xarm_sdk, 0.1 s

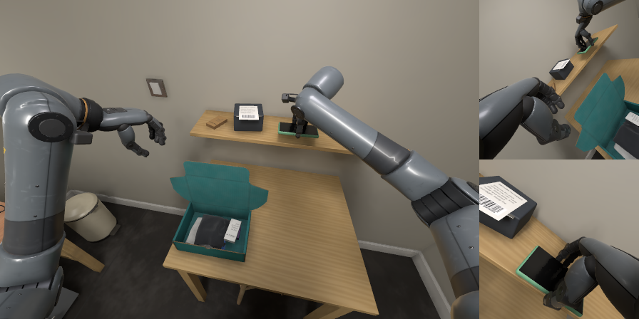R 706 -215 1163, 2 0 -100, 98 -18 2, 65, tips 17 6 124, 27 87 125, 6 87 124, -16 87 121. L 509 230 1231, 17 -12 -98, -81 55 -21, 31, tips 17 -23 123, 26 -71 125, 6 -71 125, -15 -71 121. Base. Head 0 42. Camera 134 0 1520, 74 0 -67, 0 -100 0
right.set_servo_cartesian([706.2, -214.6, 1163.2, 178.7, 0.0, 79.7])
right.set_gripper_position(574)
right.move_thumb(16.9, 5.7, 123.9)
right.move_index(27.2, 86.7, 124.7)
right.move_middle(5.6, 87.2, 124.3)
right.move_ring(-16.2, 87.1, 121.3)
left.set_servo_cartesian([509.0, 230.4, 1231.2, -168.0, -0.2, -124.3])
left.set_gripper_position(278)
left.move_thumb(16.9, -22.8, 123.4)
left.move_index(25.7, -70.6, 124.8)
left.move_middle(5.6, -70.8, 124.6)
left.move_ring(-14.7, -71.0, 121.2)
base.move(0.0, 0.0, 0.0)
head.move(0.0, 42.0)

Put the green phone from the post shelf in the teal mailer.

right.set_servo_cartesian([671.3, -210.6, 1162.1, 179.1, 0.0, 79.8])
right.set_gripper_position(445)
right.move_thumb(18.5, 25.8, 122.9)
right.move_index(26.3, 74.9, 124.0)
right.move_middle(5.6, 82.0, 123.7)
right.move_ring(-16.2, 85.0, 121.3)
left.set_servo_cartesian([508.8, 230.4, 1231.4, -168.0, -0.2, -124.3])
left.move_thumb(16.6, -23.3, 123.5)
left.move_index(25.6, -70.7, 124.7)
left.move_ring(-14.6, -71.1, 121.2)
base.move(-0.2, 0.0, 0.0)
head.move(-0.1, 42.0)
